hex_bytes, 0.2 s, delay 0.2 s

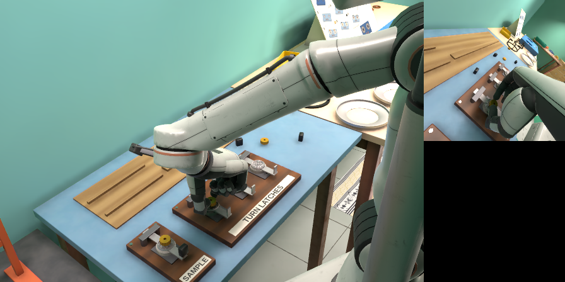R -29 694 744, 0 100 0, 49 0 87, 6, tips 25 47 154, 25 87 157, 9 62 105, -14 57 94, -30 55 85. Base. Camera 736, -2 57 82, 100 4 0

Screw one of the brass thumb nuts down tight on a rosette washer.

8087FE8017FE7FF842FFF80C87B7D88097AD7CC8017FF7DD7FA8007DA8018007DE800800800
